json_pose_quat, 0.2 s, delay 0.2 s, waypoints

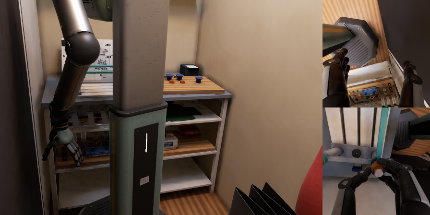R 469 22 977, -7 1 -100, -98 17 7, 28, tips 0 -19 144, 23 11 144, 0 27 147, -23 10 145. L 75 252 670, 0 2 -100, 66 75 1, 126, tips 0 76 145, 23 -74 147, 0 -74 147, -23 -74 147. Base. Camera -929 575 1301, 71 -61 -35, -63 -78 6
{"right": {"position": [0.469, 0.022, 0.977], "rotation": [0.022, 0.644, -0.764, -0.026], "gripper": 0.028, "thumb": [0.000, -0.019, 0.144], "index": [0.023, 0.011, 0.144], "middle": [0.000, 0.027, 0.147], "ring": [-0.023, 0.010, 0.145]}, "left": {"position": [0.075, 0.252, 0.670], "rotation": [0.005, -0.355, -0.935, -0.010], "gripper": 0.126, "thumb": [0.000, 0.076, 0.145], "index": [0.023, -0.074, 0.147], "middle": [0.000, -0.074, 0.147], "ring": [-0.023, -0.074, 0.147]}, "base": [0.000, 0.000, 0.000]}

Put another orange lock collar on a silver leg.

{"right": {"position": [0.469, 0.021, 0.971], "rotation": [0.022, 0.641, -0.767, -0.021], "gripper": 0.014, "thumb": [0.000, -0.003, 0.138], "index": [0.023, 0.009, 0.143], "middle": [0.000, 0.001, 0.137], "ring": [-0.023, 0.010, 0.143]}, "left": {"rotation": [0.006, -0.356, -0.934, -0.009]}, "base": [0.000, 0.000, 0.001]}
